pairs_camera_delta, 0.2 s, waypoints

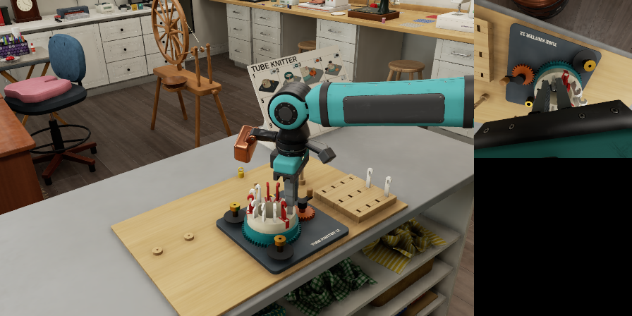R 124 91 996, 5 88 46, -41 44 -80, 13. Camera 674, -5 -88 -46

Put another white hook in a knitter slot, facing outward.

position x=-1 y=-1 z=-1 rotation rx=+0.0 ry=+0.0 rz=-0.1 grip=+6
